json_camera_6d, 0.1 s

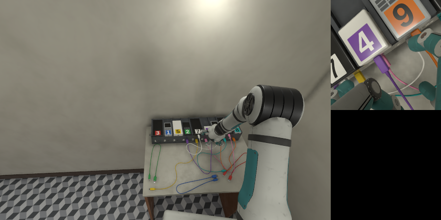R 300 173 995, -3 37 93, 2 93 -37, 76, tips 0 28 100, 53 -17 145, 33 45 143, -32 44 143, -52 -17 146. Base. Camera 922, 0 -73 -69
{"arm": {"position": [0.300, 0.173, 0.995], "rotation": [0.999, -0.007, 0.037, 0.020, 0.928, -0.371], "gripper": 0.076, "thumb": [0.000, 0.028, 0.100], "index": [0.053, -0.017, 0.145], "middle": [0.033, 0.045, 0.143], "ring": [-0.032, 0.044, 0.143], "little": [-0.052, -0.017, 0.146]}, "base": [0.000, 0.000, 0.000]}

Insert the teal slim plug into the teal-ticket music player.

{"arm": {"position": [0.300, 0.163, 0.964], "rotation": [0.999, -0.006, 0.037, 0.020, 0.928, -0.372], "gripper": 0.089, "thumb": [0.000, 0.027, 0.099], "index": [0.068, -0.022, 0.146], "middle": [0.039, 0.054, 0.145], "ring": [-0.039, 0.053, 0.145], "little": [-0.069, -0.023, 0.146]}, "base": [0.000, 0.000, 0.000]}
